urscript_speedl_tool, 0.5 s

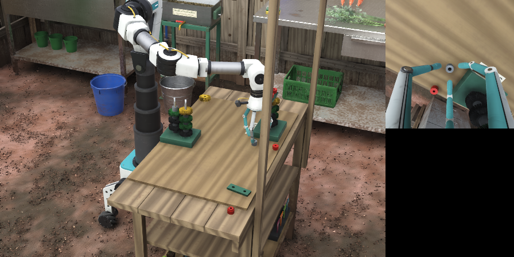R 263 1238 2036, 0 100 0, 36 0 93, 52, tips 0 -32 200, 28 16 199, -29 17 199. Base. Camera 1290, 0 51 86, 100 0 0

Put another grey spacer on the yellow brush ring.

speedl(in_tool([-0.001, -0.001, 0.036, 0.00, 0.00, 0.00]), a=5)
rq_move(223)
set_thumb([0.000, 0.014, -0.004])
set_index([-0.015, -0.008, -0.003])
set_middle([0.016, -0.009, -0.004])
set_base([0.000, 0.000, 0.000])
